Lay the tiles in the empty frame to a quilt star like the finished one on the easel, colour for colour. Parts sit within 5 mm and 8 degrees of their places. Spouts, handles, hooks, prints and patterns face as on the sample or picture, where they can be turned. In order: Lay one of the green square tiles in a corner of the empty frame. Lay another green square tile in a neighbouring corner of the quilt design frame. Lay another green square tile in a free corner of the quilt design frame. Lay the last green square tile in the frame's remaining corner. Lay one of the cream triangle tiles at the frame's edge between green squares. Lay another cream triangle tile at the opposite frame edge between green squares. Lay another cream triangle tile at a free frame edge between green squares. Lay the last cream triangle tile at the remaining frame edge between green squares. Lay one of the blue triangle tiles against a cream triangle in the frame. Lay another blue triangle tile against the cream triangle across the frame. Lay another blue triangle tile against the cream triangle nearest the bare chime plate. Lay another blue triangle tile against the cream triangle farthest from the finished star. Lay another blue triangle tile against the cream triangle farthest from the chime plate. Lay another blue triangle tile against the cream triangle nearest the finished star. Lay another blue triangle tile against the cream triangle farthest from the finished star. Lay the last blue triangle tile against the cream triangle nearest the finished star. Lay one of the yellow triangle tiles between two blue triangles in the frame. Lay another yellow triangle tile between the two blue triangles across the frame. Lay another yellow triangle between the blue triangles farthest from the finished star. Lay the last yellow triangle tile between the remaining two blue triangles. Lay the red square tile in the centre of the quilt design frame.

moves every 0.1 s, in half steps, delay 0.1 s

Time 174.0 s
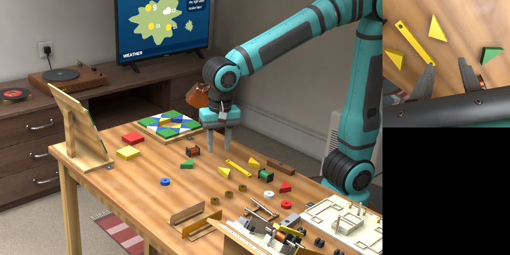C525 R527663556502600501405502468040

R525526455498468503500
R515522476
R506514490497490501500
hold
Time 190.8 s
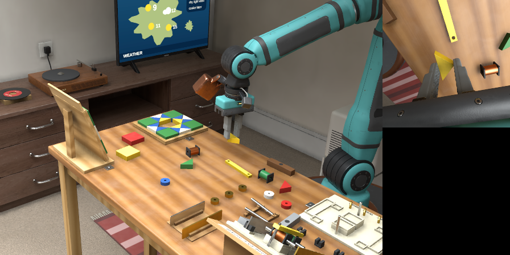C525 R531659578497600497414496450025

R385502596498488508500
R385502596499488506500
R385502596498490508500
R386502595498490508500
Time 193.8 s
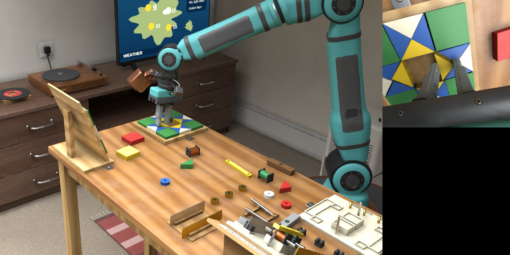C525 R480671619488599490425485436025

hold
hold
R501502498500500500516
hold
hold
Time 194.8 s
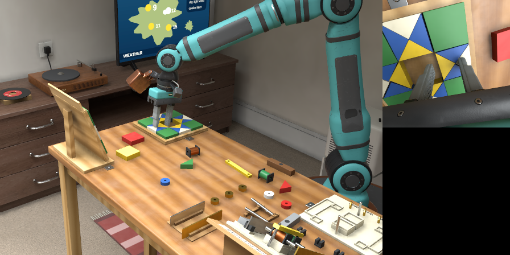C525 R480671619488599490425485436041

R483450482502500497500
R464450464506498494500
R437466443508496491500
R420480428512496488500
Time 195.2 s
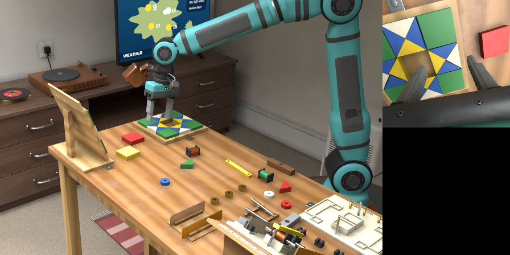C525 R475663615491599492425488435068

R410498417510496487500
R412512418510496487500
R430524434508496491500
R453530455507496493500
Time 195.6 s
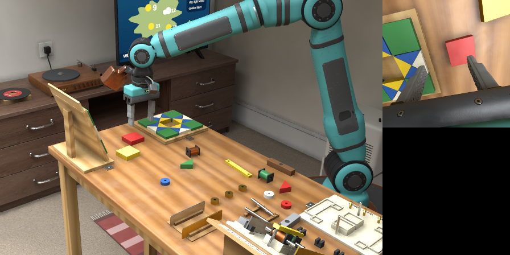C525 R461664603498600498426497433068

R477524477
hold
hold
hold
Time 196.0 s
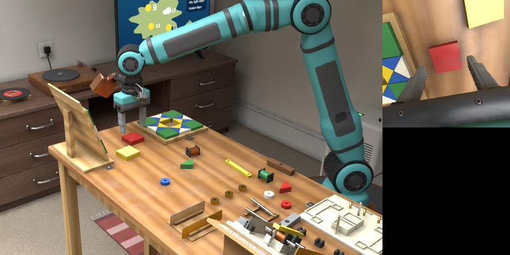C525 R458667600500600500427500432068

hold
R503514499
R503524499
R503534499
R501532498
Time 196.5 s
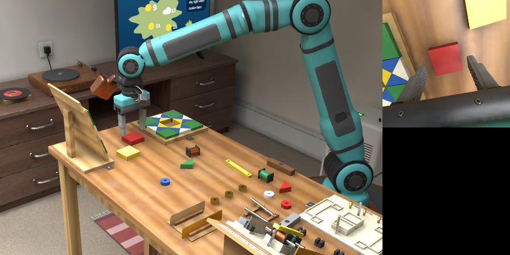C525 R458670600500600500427500432068

R501524498
R503516499
hold
hold
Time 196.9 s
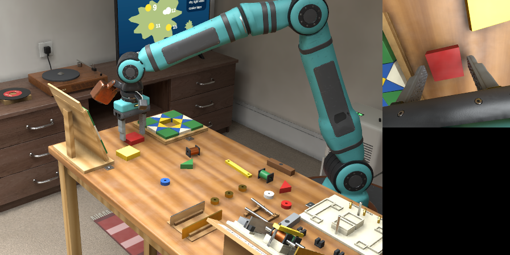C525 R458673600500600500427500432068

hold
R503500499500500500475
hold
hold
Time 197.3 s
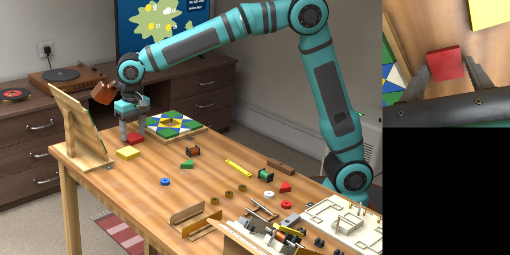C525 R458673600500600500427500432052

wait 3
R500474500
R503450502
R518430513
R536426529502502501500
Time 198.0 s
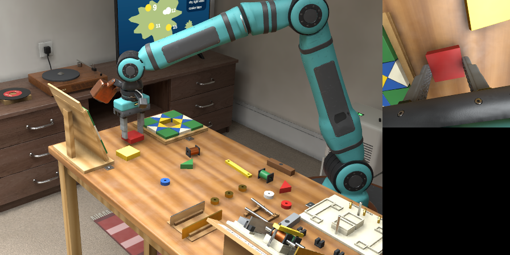C525 R458669600500600500427500432052

R560440551500504500500
R581456571500506500500
R594478583
R601492587500506500500
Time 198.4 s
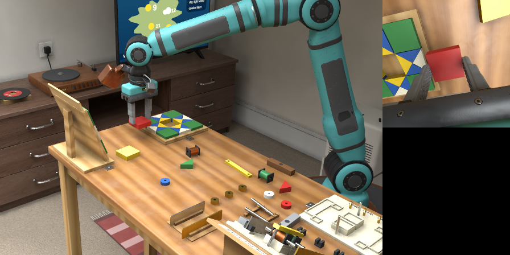C525 R467660608500600500425500433052

R603510589
R599524584503506499500
R577536566
R551540543
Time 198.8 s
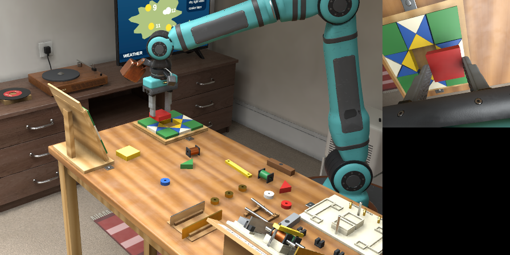C525 R483661622500600500423500436052

R527530521
R512518507
hold
R503502499
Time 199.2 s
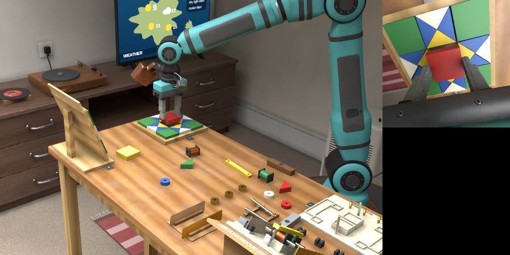C525 R487666626500600501423500436052

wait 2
R503502499
R503506499499502502500
R503510499
R503514499
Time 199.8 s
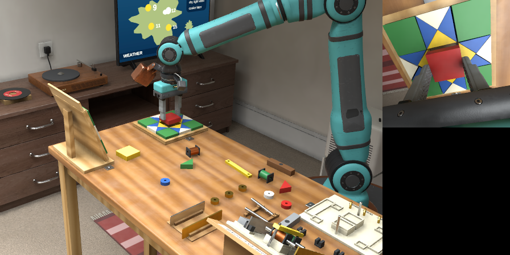C525 R487666626500600500423500436052

R503516499
R503516499
R503516499
R503514499
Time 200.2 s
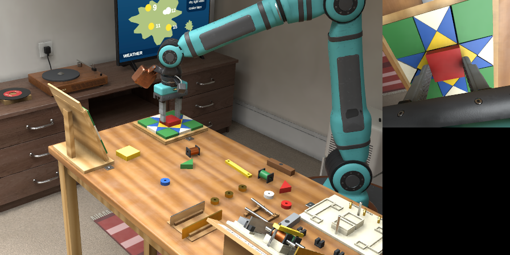C525 R488669626500600500423500437052

R502514501
R502510501500500500500
hold
R503504499
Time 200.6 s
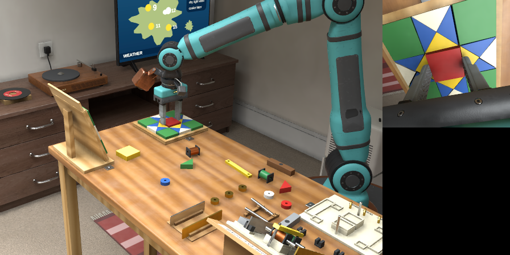C525 R488671626500600500423500437052

hold
hold
hold
R503500499500500500515
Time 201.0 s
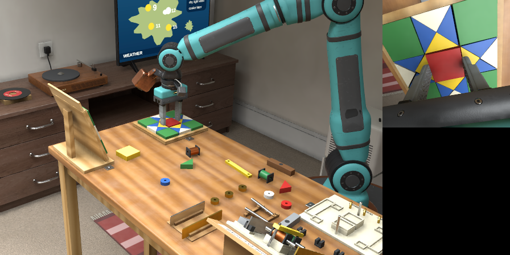C525 R488671626500600500423500437052

hold
hold
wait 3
R500472500
R501442498500500500540
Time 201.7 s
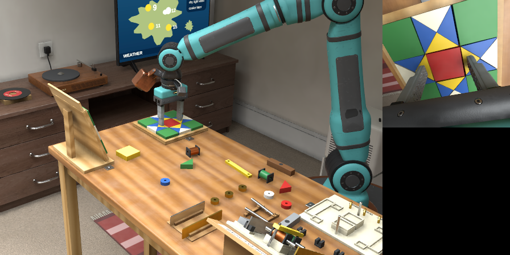C525 R488671626500600500423500437067

R508406491500500500540
R518384483500500500539
R523376474
R529378468
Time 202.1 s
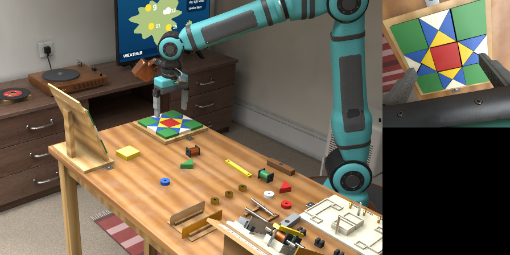C525 R488659625500600500423500437110

R528396470
R526420473
R518452483
R509476489
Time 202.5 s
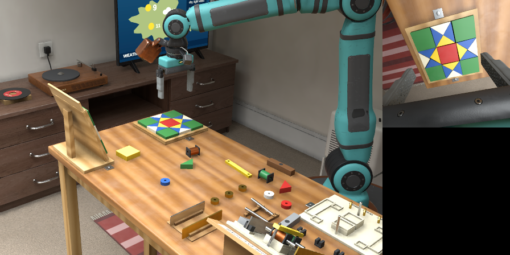C525 R493640620500600500423500437110

hold
hold
R503500499
hold
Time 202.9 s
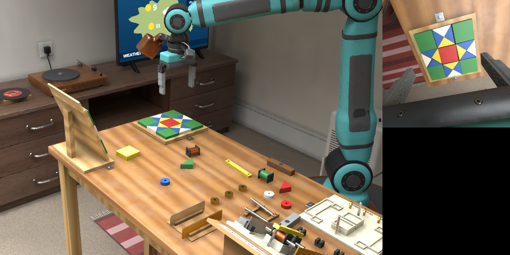C525 R493638619500600500423500437110

hold
hold
hold
hold
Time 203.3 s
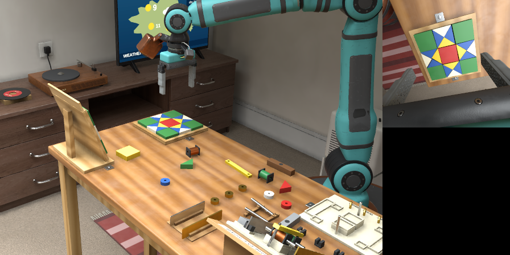C525 R493638619500600500423500437110

hold
hold
hold
hold
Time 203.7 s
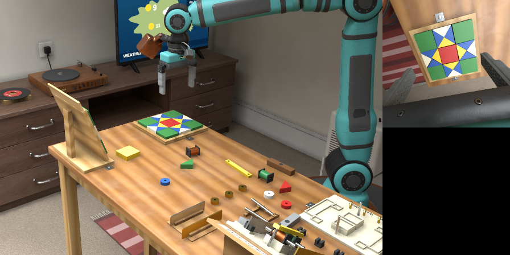C525 R493638619500600500423500437110

done
